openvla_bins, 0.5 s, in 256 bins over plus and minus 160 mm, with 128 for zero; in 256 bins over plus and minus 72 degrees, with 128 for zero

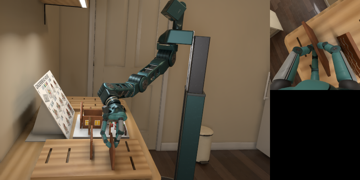R -83 213 960, -1 95 -30, -65 22 72, 4, tips 0 -7 153, 14 8 153, -7 4 152. Base. Camera 513, 7 -97 -22

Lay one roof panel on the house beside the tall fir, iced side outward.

129 115 125 128 127 129 7 128 130 127 126 126 127 130 127 126 128 128 128
